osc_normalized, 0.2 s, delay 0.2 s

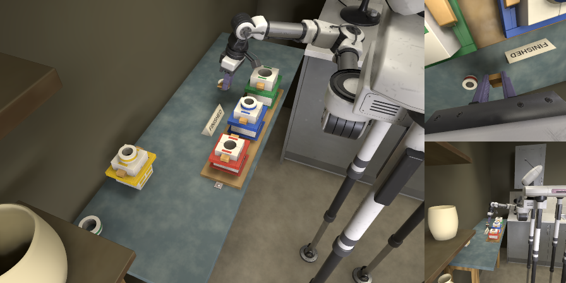R 638 -165 100, 17 9 -98, 5 99 10, 25. Base. Camera 312 718 830, 27 -61 -74, -92 -40 0

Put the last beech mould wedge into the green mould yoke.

[-0.067, -0.072, 0.199, 0.324, 0.140, -0.260, 1.00, 0.000, 0.000, 0.000]
